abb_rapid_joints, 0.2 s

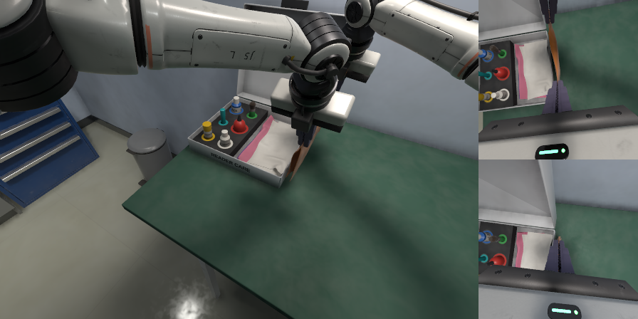R joints 94 33 -85 57 76 -85 -119, 676 -312 155, 30 -11 -95, -58 -81 -9, 2. L joints 111 -13 -107 68 -81 60 46, 515 -195 156, 36 -26 -90, -58 -81 0, 2. Torso joints 312. Base. Head -5 46. Camera 150 -7 482, 69 -6 -72, -9 -100 0
T_ROB_R: MoveAbsJ [94.2,32.6,-84.8,57.4,76.0,-85.0,-118.7], vmax, fine, tool0;
T_ROB_R: g_MoveTo 2.4;
T_ROB_L: MoveAbsJ [111.0,-13.0,-107.0,68.1,-81.4,59.6,46.5], vmax, fine, tool0;
T_ROB_L: g_MoveTo 2.3;
Set_torso [311.5];
Set_base [0.0,0.0,0.0];
Set_head [-5.1,46.0];

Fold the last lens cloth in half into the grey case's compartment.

T_ROB_R: MoveAbsJ [94.2,32.2,-84.8,56.9,76.0,-84.9,-118.9], vmax, fine, tool0;
T_ROB_R: g_MoveTo 3.2;
T_ROB_L: MoveAbsJ [110.7,-12.8,-106.9,67.7,-81.0,59.8,45.7], vmax, fine, tool0;
T_ROB_L: g_MoveTo 3.2;
Set_head [-5.0,45.9];
